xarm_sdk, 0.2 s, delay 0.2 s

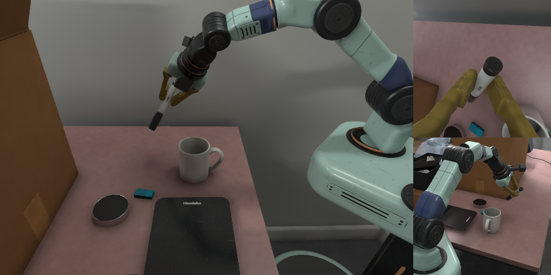R 493 226 191, 62 3 -78, -61 -61 -50, 15. Camera 26 606 464, 55 -62 -55, -74 -68 3
arm.set_servo_cartesian([493.1, 225.8, 190.9, -147.2, -21.3, -57.8])
arm.set_gripper_position(128)

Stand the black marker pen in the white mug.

arm.set_servo_cartesian([439.5, 232.0, 204.7, -167.0, -39.2, -23.6])
arm.set_gripper_position(3)
